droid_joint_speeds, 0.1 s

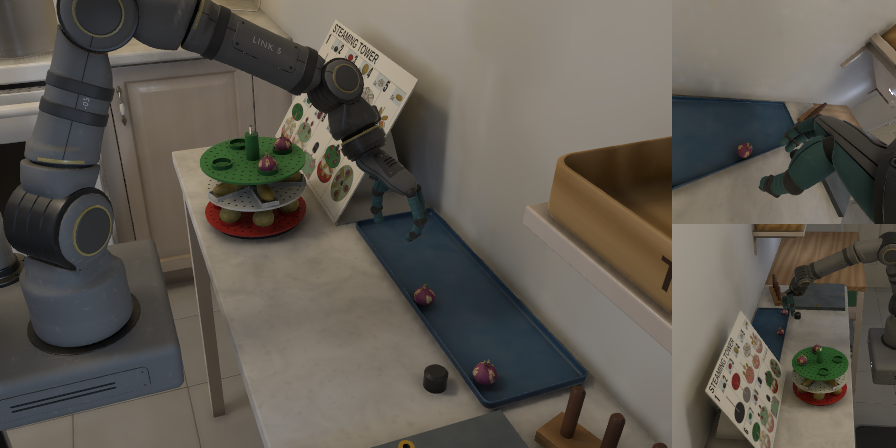R joints -46 19 -48 106 -26 45 77, 506 -53 141, 1 1 -100, 51 -86 -1, 47, tips 12 9 105, 17 69 105, 3 69 105. Torso joints 523. Base. Camera 145 -779 639, 29 80 -53, 94 -34 1

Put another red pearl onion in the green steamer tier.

[0.79, 0.36, 0.19, -0.27, 0.40, -0.35, -0.61, 0.42, 0.000, 0.000, 0.000, 0.000, 0.000, 0.000, 0.000, 0.000, 0.000, 0.000, 0.000, 0.000, 0.00]
